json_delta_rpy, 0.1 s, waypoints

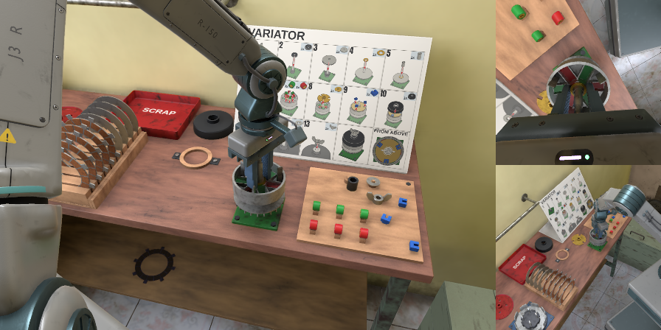R 531 86 87, 1 1 -100, -99 17 -1, 28. Camera 72 -212 578, 63 44 -64, 56 -83 -2

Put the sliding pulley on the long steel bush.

{"arm": {"position": {"x": -0.4, "y": 0.0, "z": -0.2}, "rotation": {"roll": -0.1, "pitch": 0.4, "yaw": -0.2}, "grip": 0.35}}
